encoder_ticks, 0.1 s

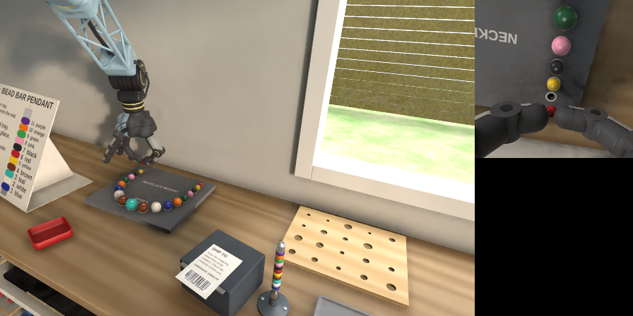R joints -20 66 9 63 -12 48 -70, 860 361 46, 7 2 -100, -20 98 0, 4, tips 0 -17 158, 30 114 166, 0 10 161, -30 110 168. Torso joints 634. Camera 277 -290 480, 79 42 -44, 48 -88 3
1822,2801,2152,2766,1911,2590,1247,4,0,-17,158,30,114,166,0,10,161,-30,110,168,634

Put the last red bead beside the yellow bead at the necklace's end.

1821,2815,2151,2762,1909,2579,1248,0,0,-16,158,30,114,166,0,8,159,-30,111,167,634
